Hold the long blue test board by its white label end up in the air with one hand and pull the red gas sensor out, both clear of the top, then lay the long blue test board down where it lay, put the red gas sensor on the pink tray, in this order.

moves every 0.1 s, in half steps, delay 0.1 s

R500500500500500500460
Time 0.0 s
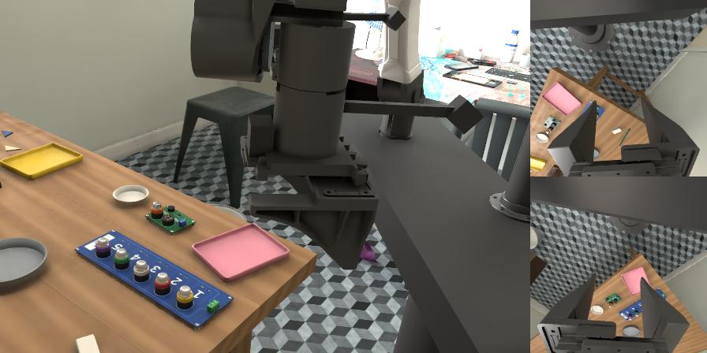C527 R528560420499600500507500400075 L523568346500600500507500400075

R496502501498504498460 L493502506500502502500
R490504500495508495468 L484506512501506504500
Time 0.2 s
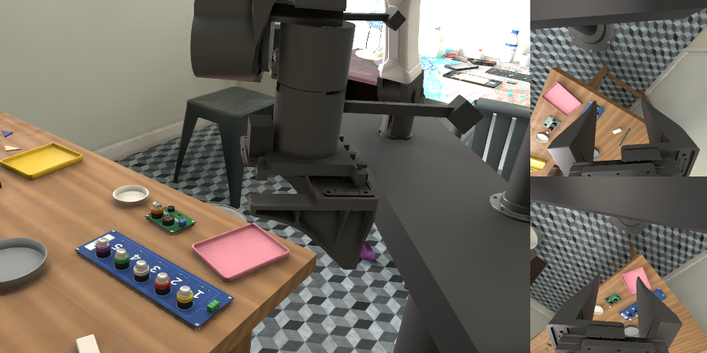C527 R527560420500600499506500400039 L522568346500600500507500400075

R484508502492516490500 L462516525502512508500
R476512503489524486500 L437526541503520514500
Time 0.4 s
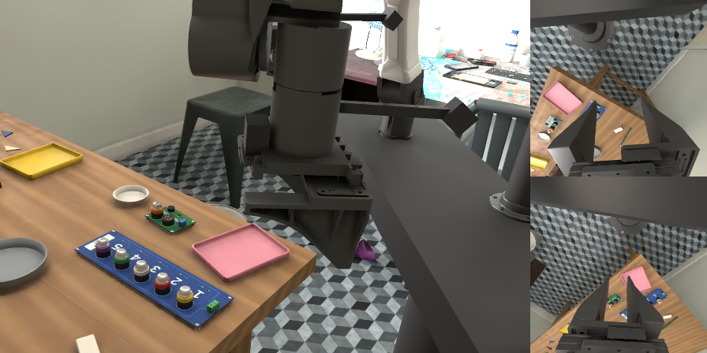C527 R526561420501600498504498400030 L521568347498600500505500400075

R472514502486530483500 L416534556506526519500
R469516501485532481500 L408536564507530521500
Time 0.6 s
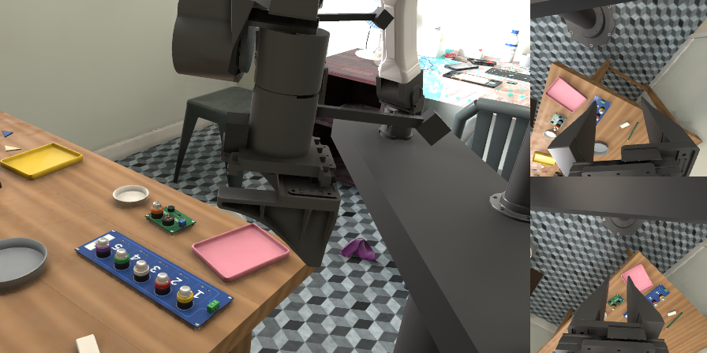C527 R524561421506600493495493400030 L514571351493600502497501400075

R469514501483532481500 L404538566507532521500
R467514501483532481500 L403538569507532521500
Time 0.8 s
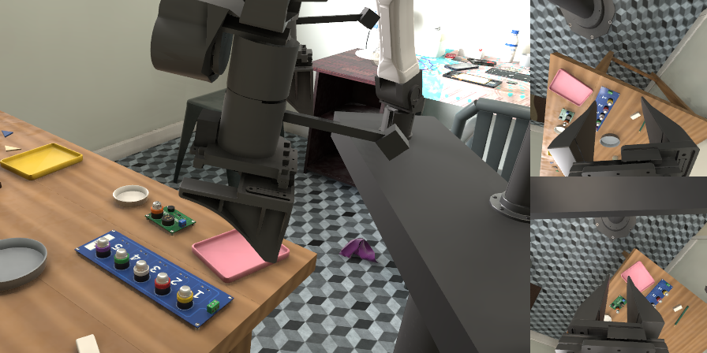C527 R520563421512598485481487403030 L502576359484599506484504401075

R467514499483532481500 L401540569507532523500
R467516499485532481500 L401538569507532523500
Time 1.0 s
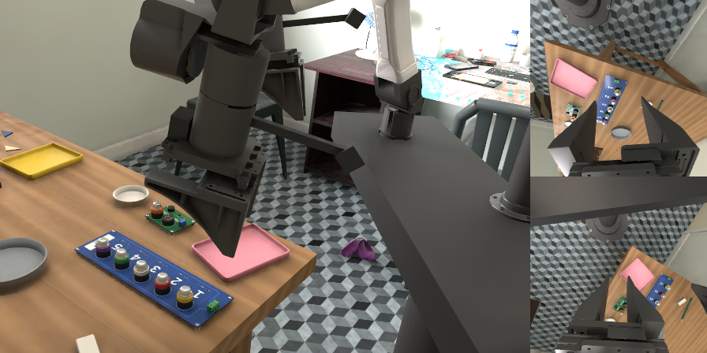C527 R517564421515597479472484405030 L495579364479597509476504403075

R467516499485532481500 L403538569507534521500
R467514501483532479500 L405540568505534521500
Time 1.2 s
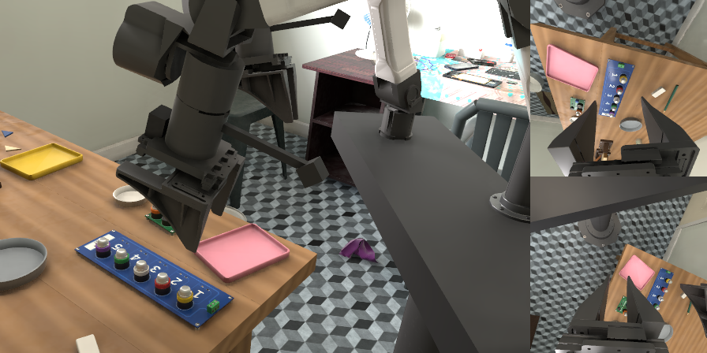C527 R513565421518594471459481411030 L483583373472595515463504407075

R467514501483532481500 L408542566505532521500
R468514503483532481500 L407544568507530521500
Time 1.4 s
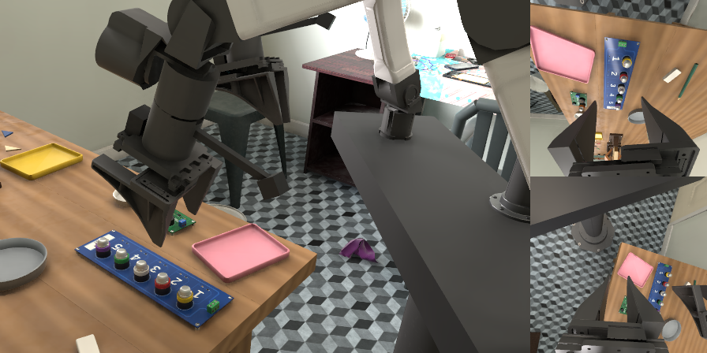C527 R511566421520591465451479416030 L476586377468593519455503411075

R466514502483532481500 L410542565506526517500
R466514502483532479500 L422542556503520512500
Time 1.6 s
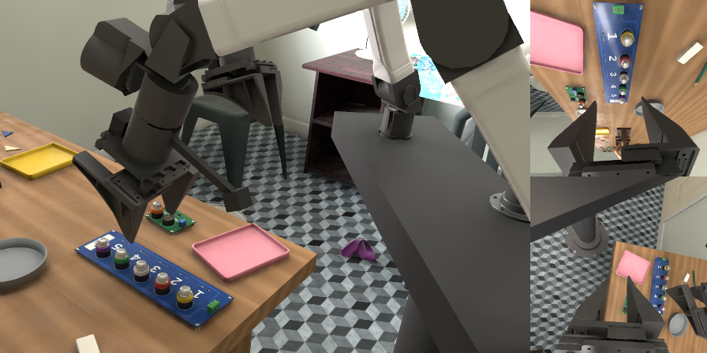C527 R506568421522587456438477425030 L465591385462589526445501416075

R467514501483532479500 L433544550502514508500
R467516501483532481500 L442544544501508504500
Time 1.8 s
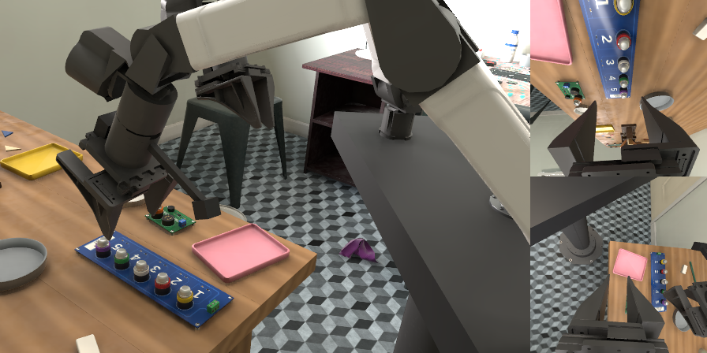C527 R503569421522583449429478433030 L457594390461588528441499419075

R467514499483532481500 L455540537
R465514500483532481500 L469532527
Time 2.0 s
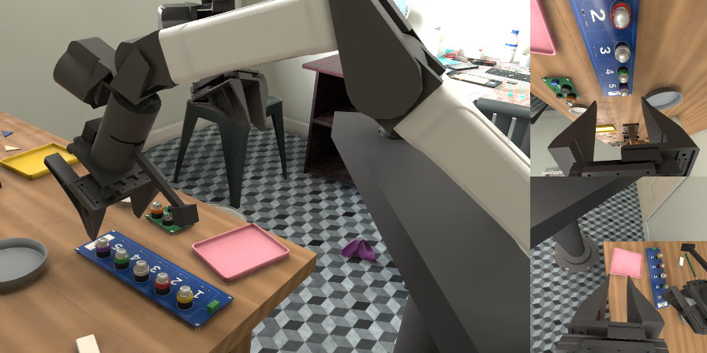C527 R500570421521579442421478442030 L452598394460587529440499420075

R465514500483532479500 L483526516500502498500
R466514502485532479500 L493516508
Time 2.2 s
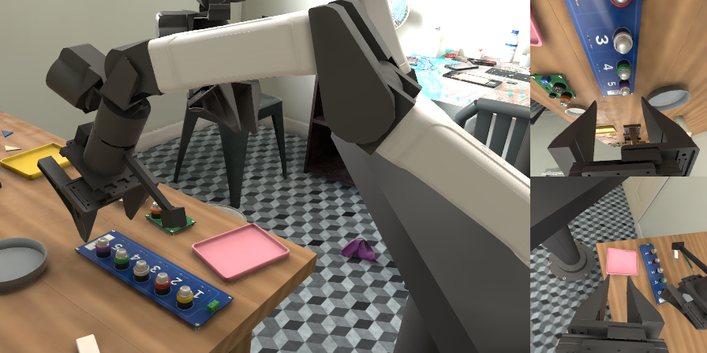C527 R496571421519574435414480452030 L450600396460587529440499420075

R466514502485530481500 L499510504
R464512502483530481500
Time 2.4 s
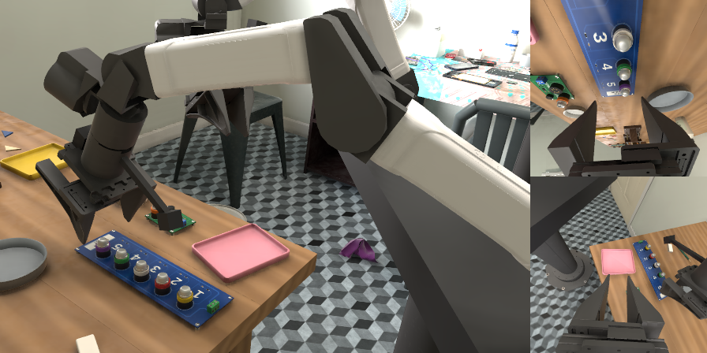C527 R493572421516570430409484462030 L450601396460587529440499420075

R469512501484528483500
R476510501489522486500
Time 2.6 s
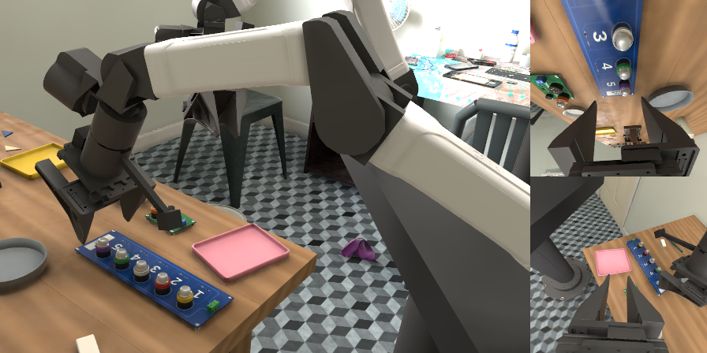C527 R490573421514566426406486470030 L449601396460587529440499420075

R486508501494514491500
hold
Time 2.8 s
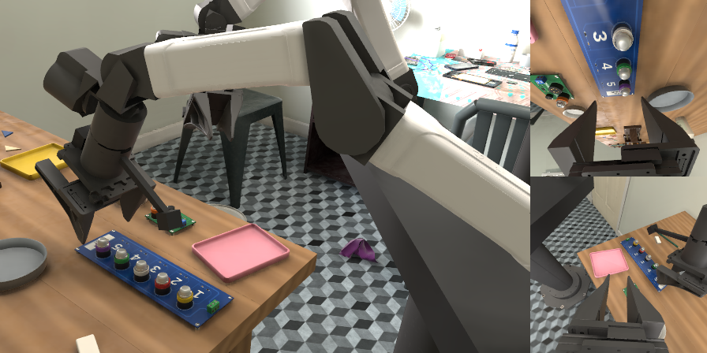C527 R488574421511563423403490478030 L449601396460587529440499420075

hold
hold
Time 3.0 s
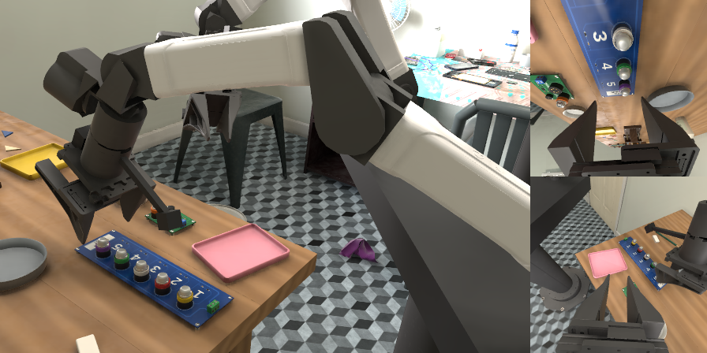C527 R488574421511562423403490478030 L449600396460587529440499420075

L499512506
L496518509
L492524512
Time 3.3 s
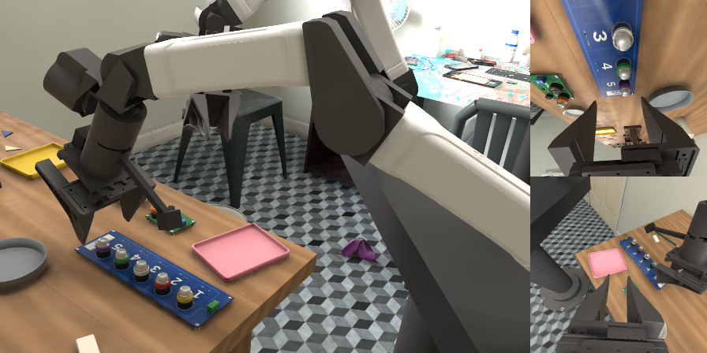C527 R488574421511562423403490478030 L449601397460587529439499420075

L492526510
L495526507
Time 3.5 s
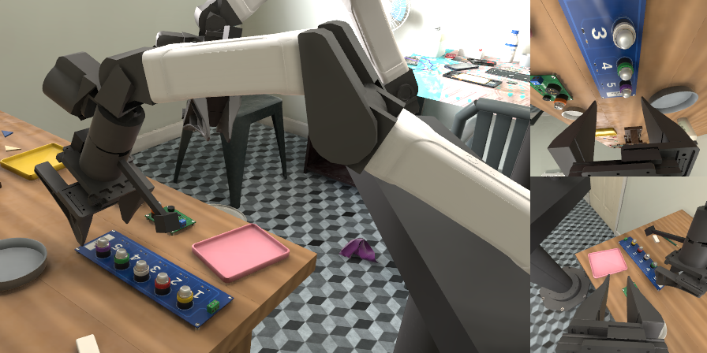C527 R488574421511562423403490478030 L448603398460587529439499421075

L499522504
L500516502500500498500
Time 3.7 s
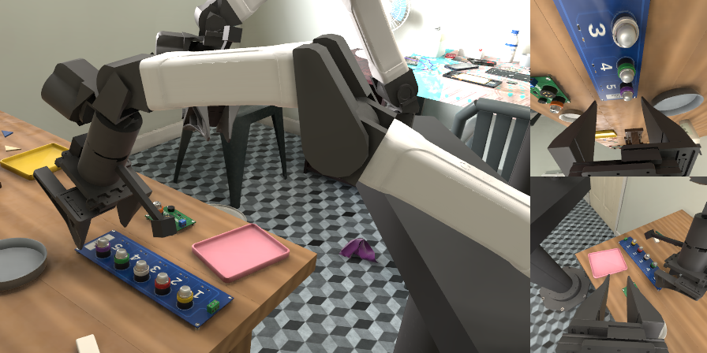C527 R488574421511562423403490478030 L448605398461587529439499421075

L500510502
hold
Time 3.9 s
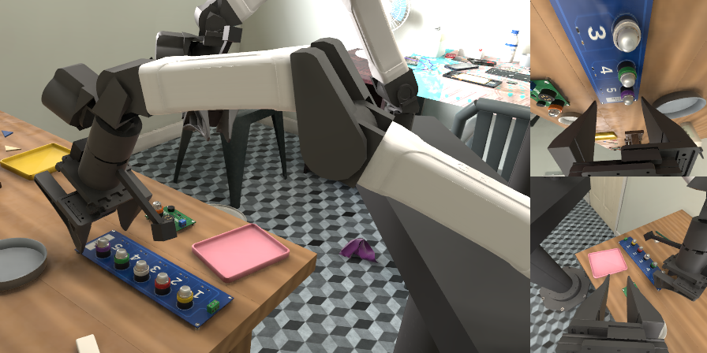C527 R488574421511562423403490478030 L447606398461587529439499420075

L502508502
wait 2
L502512502
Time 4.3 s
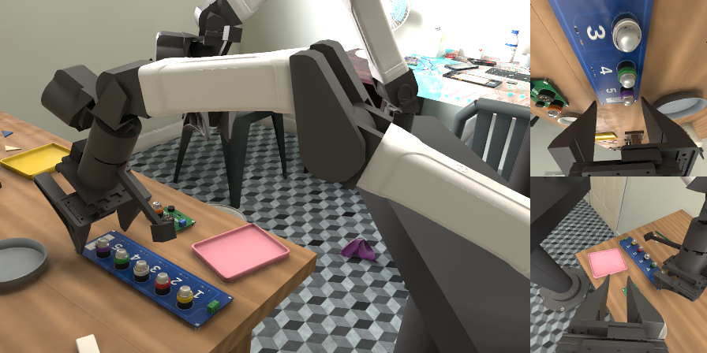C527 R488574421511562423403490478030 L447606398461587529439499421075

L502518502
L503522503
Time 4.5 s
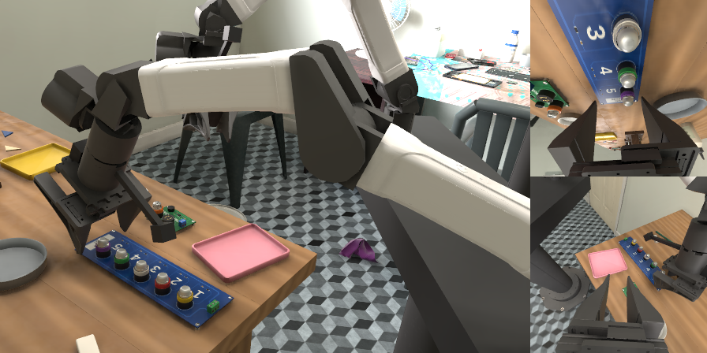C527 R488574421511562423403490478030 L447607398461587529439499421075

L503524503
L502522502
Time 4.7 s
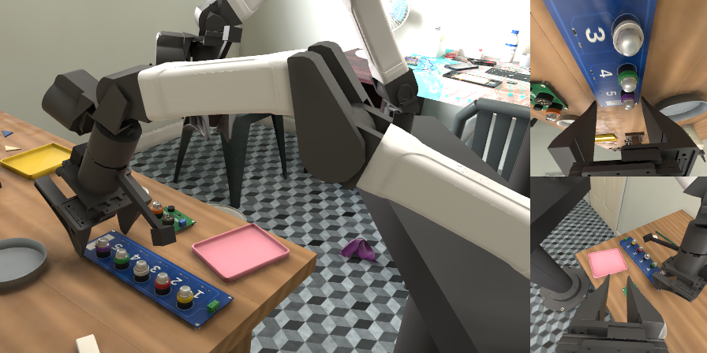C527 R488574421511562423403490478030 L447608398461587529439499421075

L502520502
L502522502502500498500
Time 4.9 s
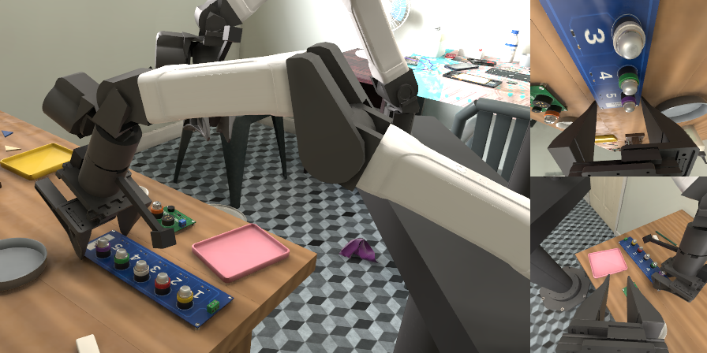C527 R488574421511562423403490478030 L447609399460587529439499421075

hold
L505520505
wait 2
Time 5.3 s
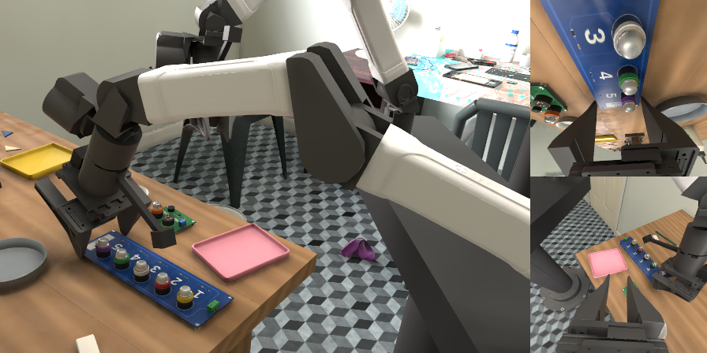C527 R488574421511562423403490478030 L447609398460587529439499420075

L505522503500502498460
L504522501500502498460
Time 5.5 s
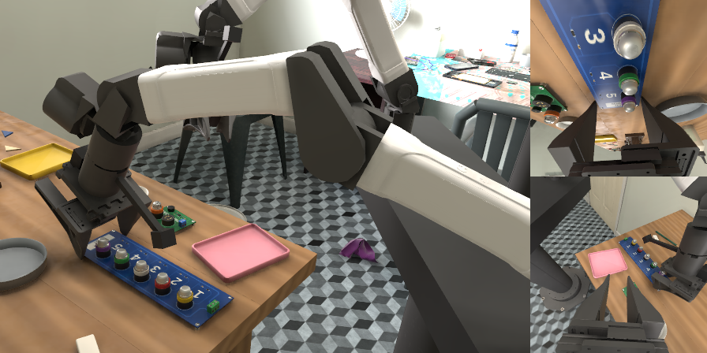C527 R488574421511562423403490478030 L447609398460587529439499420075

L504522499502500498460
L505522505502502498490
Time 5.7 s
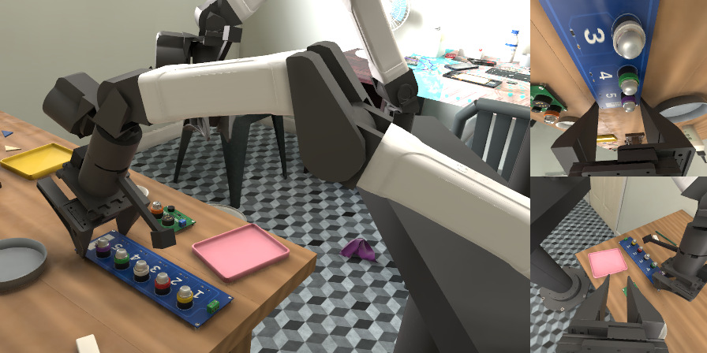C527 R488574421511562423403490478030 L447609398460587529439499420069

L505522505499502496490
L504522501499500496490
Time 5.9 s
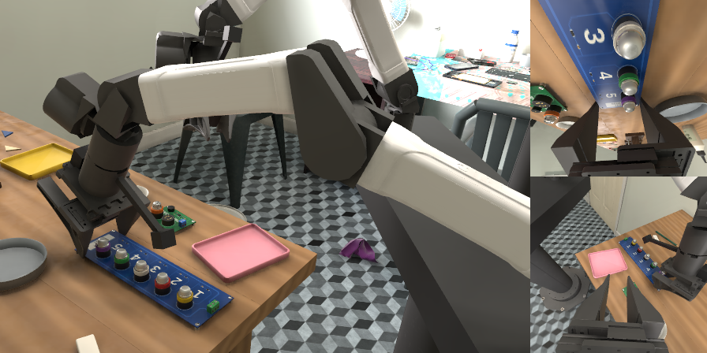C527 R488574421511562423403490478030 L447609399460587530439499421069

L504518499
L510510498
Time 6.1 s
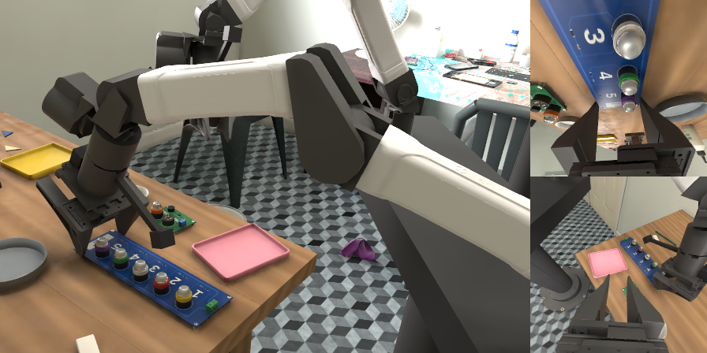C527 R488574421511562423403490478030 L447609399460587529439499421069

L515498501
L516474497
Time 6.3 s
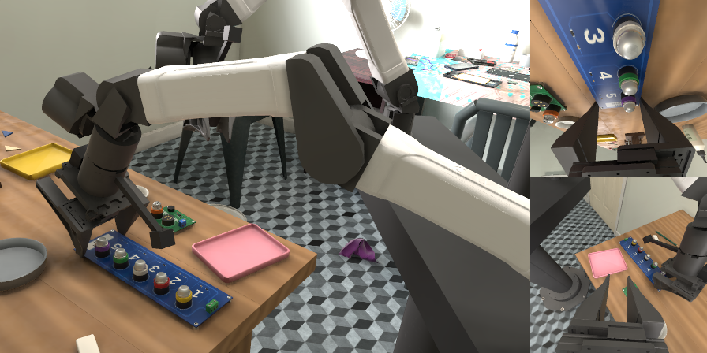C527 R488574421511562423403490478030 L447609399460587530439499421069

L518450496502498498500
L516434498502490500500
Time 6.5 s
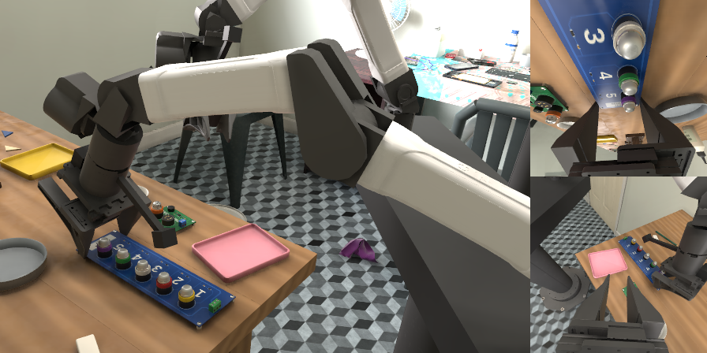C527 R488574421511562423403490478030 L448608398461587529439499421069

L513426503505478503500
L505434505506470507500
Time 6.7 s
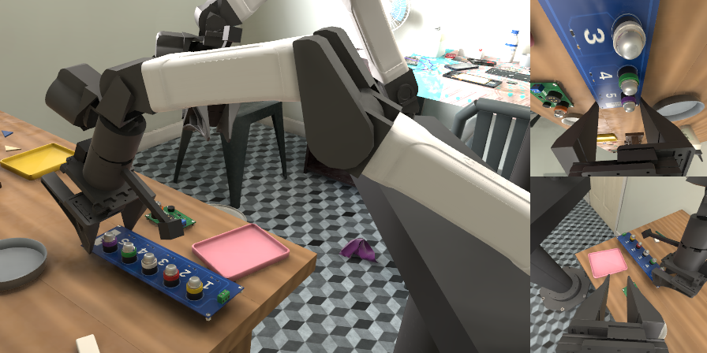C527 R488574421511562423403490478030 L451604397462588528441501419069

L503450505505464505500
L501464506505462505500
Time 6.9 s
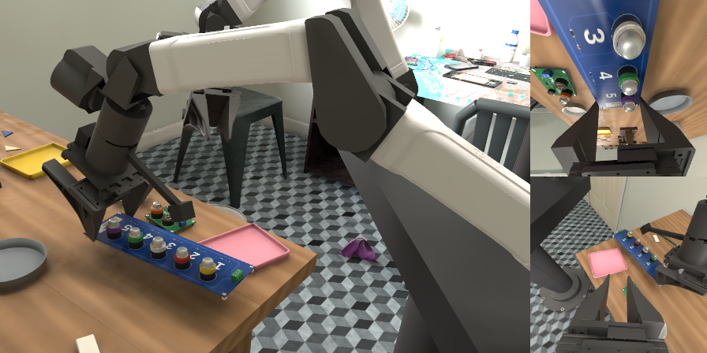C527 R488574421511562423403490478030 L451599398459587525450501414069

L501474506505462503500
L505478505505462503500
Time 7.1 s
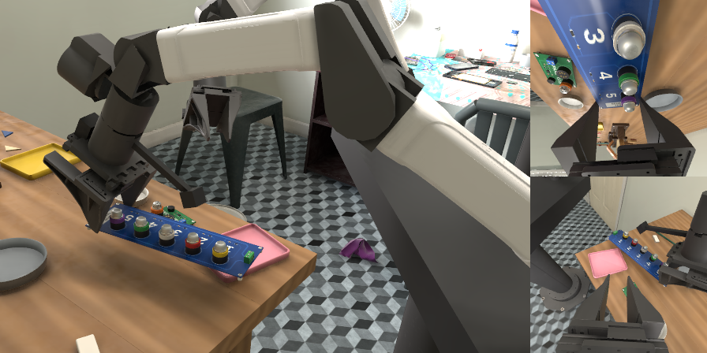C527 R488574421511562423403490478030 L452596398454587520464502407069

L503476505507462505500
L503472505507462505500
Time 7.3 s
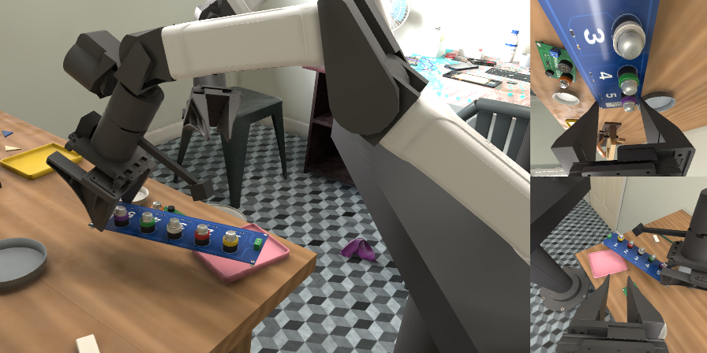C527 R488574421511562423403490478030 L452595398452586515477503403069

L501470506505462505500
L501470506505462505500
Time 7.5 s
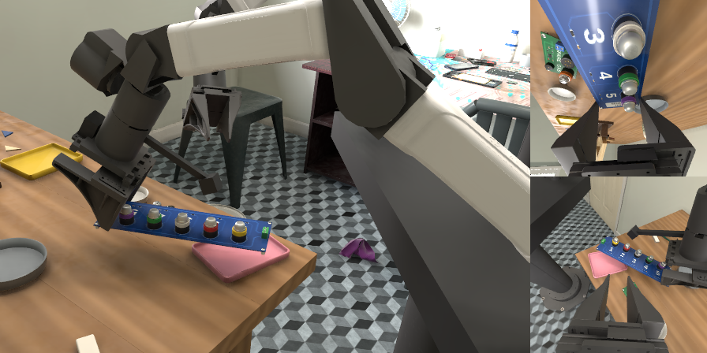C527 R488574421511562423403490478030 L453594399450586510489505401069

L501472506505462505500
L501470506507462505500
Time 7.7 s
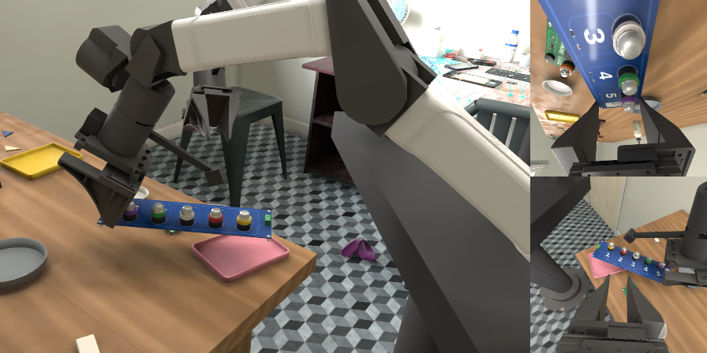C527 R488574421511562423403490478030 L454594399449586505499505400069

L502468508507462505500
L501472506507462505500
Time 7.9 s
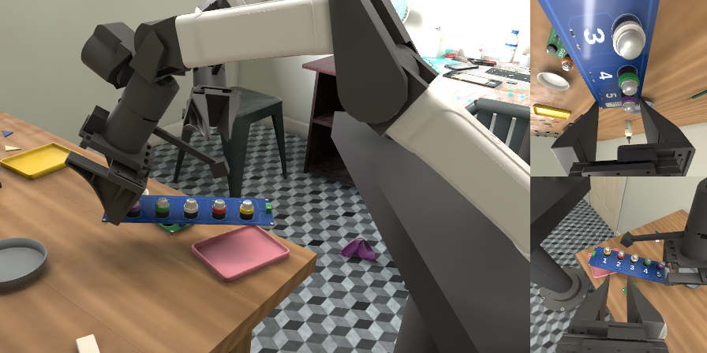C527 R488574421511562423403490478030 L454592399448585498515507401069

L501476506505464505500
L501486504505470503500
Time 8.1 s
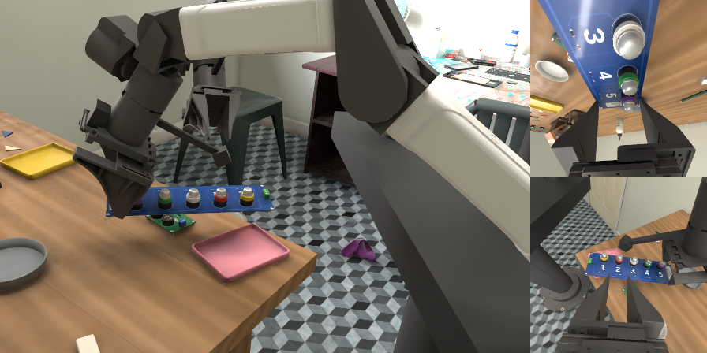C527 R488574421511562423403490478030 L454590399447585493528510404069

L503492503502478502500
L503496503502488500500
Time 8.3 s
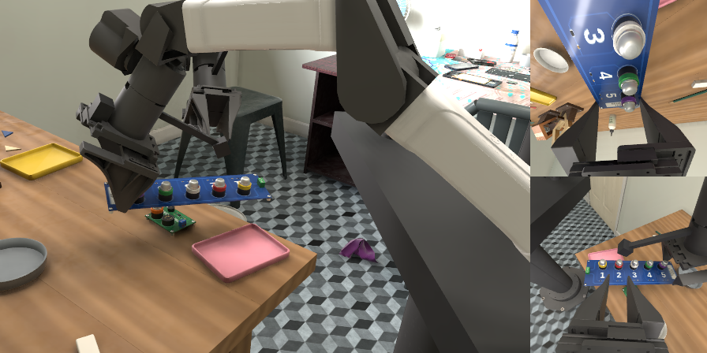C527 R488574421511562423403490478030 L454588400447584489537511408069

L503494503
hold
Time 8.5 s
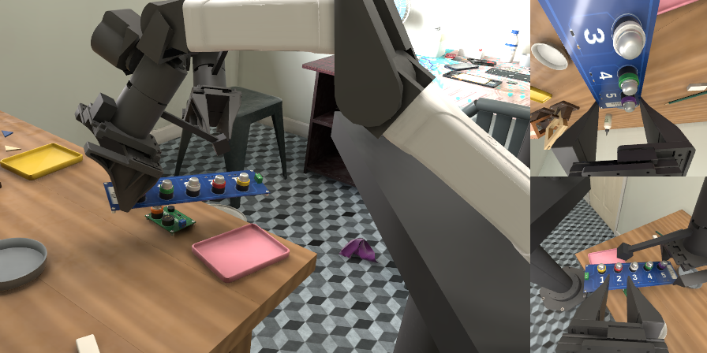C527 R488574421511562423403490478030 L455589400448585487540511409069

L499494504
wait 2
R502506491500500498500
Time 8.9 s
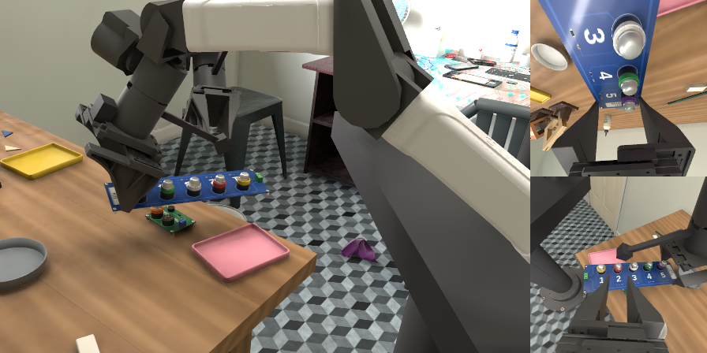C527 R488574421511562423403490478030 L455589400448585487540511409069

R504512481502500498500
R505524468503498495500
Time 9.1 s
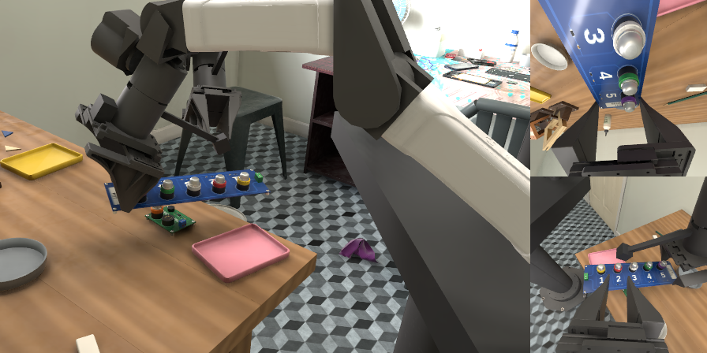C527 R488575420511562423403490478030 L455589400448585487540511409069

R508536455505496495500
R510538455507496494500
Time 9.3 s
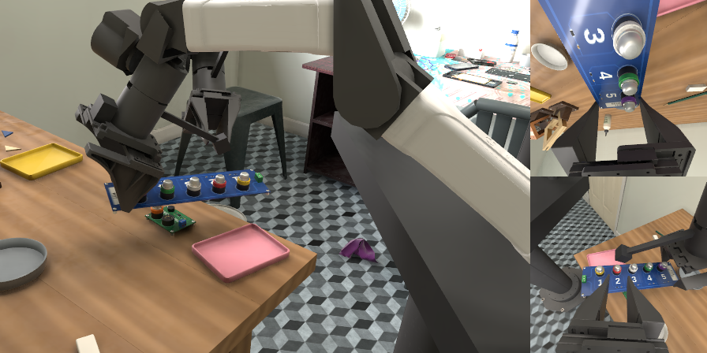C527 R488577417512563423403492477030 L455589400448585487540511409069

R510532461
R506520472
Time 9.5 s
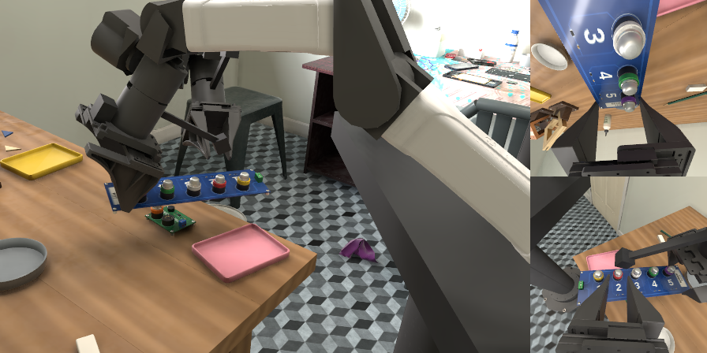C527 R489580413514564425403494476030 L455589400448585487540511409069

R505516478
R506512488
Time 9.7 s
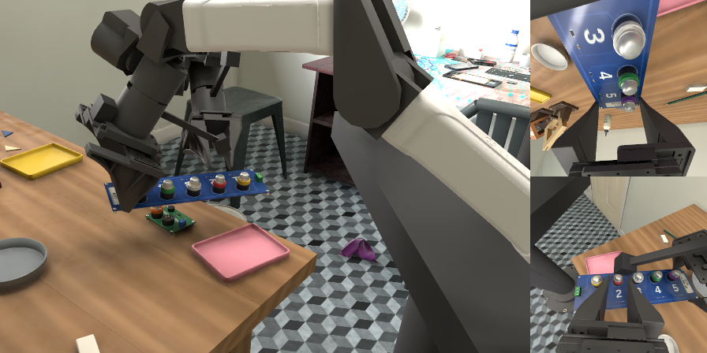C527 R490582410514565425403494476030 L455589400448585487540511409069

R505512495502500498500
R502510498
